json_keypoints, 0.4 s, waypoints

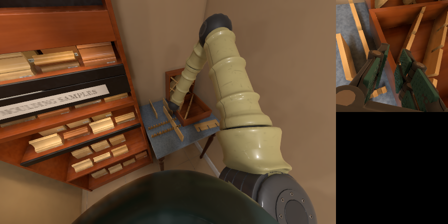R 782 -414 965, 57 -39 -72, -56 -83 0, 22. Base. Head -25 46. Camera 123 -34 1688, 63 -29 -72, -42 -91 0
{"arm": {"points": [713.2, -367.5, 1051.5, 793.7, -396.4, 964.8, 770.4, -431.4, 965.0]}, "base": [0.0, 0.0, 0.000], "head": [-0.431, 0.810]}

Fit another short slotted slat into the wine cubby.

{"arm": {"points": [774.6, -384.6, 1044.9, 859.9, -370.9, 959.0, 856.1, -412.7, 958.8]}, "base": [-0.2, 0.0, 0.000]}
